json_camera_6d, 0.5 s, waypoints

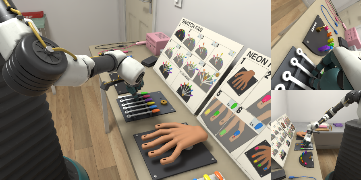R 2 30 879, 28 73 62, -26 -56 78, 0, tips 15 38 124, 16 56 126, 6 44 69, -10 40 61, -21 40 55. Base. Camera 1299, 0 -84 -54
{"arm": {"position": [0.002, 0.030, 0.879], "rotation": [-0.925, 0.378, -0.035, -0.260, -0.564, 0.783], "gripper": 0.000, "thumb": [0.015, 0.038, 0.124], "index": [0.016, 0.056, 0.126], "middle": [0.006, 0.044, 0.069], "ring": [-0.010, 0.040, 0.061], "little": [-0.021, 0.040, 0.055]}, "base": [0.000, 0.000, 0.000]}

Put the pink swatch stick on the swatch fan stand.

{"arm": {"position": [-0.004, -0.013, 0.873], "rotation": [-0.900, 0.422, -0.106, -0.347, -0.550, 0.759], "gripper": 0.000, "thumb": [0.016, 0.045, 0.122], "index": [0.017, 0.049, 0.123], "middle": [0.006, 0.044, 0.065], "ring": [-0.010, 0.041, 0.058], "little": [-0.021, 0.040, 0.053]}, "base": [0.000, 0.000, 0.001]}
